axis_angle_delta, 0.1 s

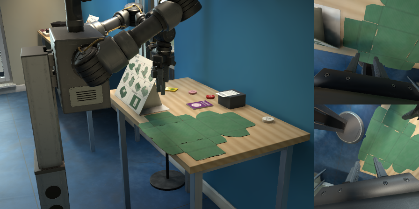R 403 6 295, -4 1 -100, 75 67 -2, 40. L 462 222 175, 0 0 -100, 11 -99 0, 40. Base. Camera -93 -1437 739, 29 89 -34, 95 -32 -3

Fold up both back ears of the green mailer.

right position: 4.2 -1.9 -3.9; rotation: 0.00 0.03 -1.00 22.5
left position: 2.9 -0.1 -1.9; rotation: 0.03 -1.00 0.09 0.3
base: 0.0 0.0 0.0
